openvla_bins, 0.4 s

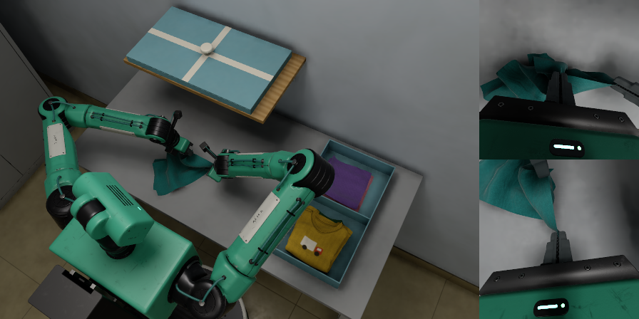R -85 22 1562, -22 2 97, 53 -83 14, 2. L -191 -27 1602, 38 35 86, 81 33 -49, 2. Base. Camera 1452, -8 -50 -86

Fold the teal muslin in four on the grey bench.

148 144 141 128 128 128 0 148 146 141 120 121 133 0 128 128 128
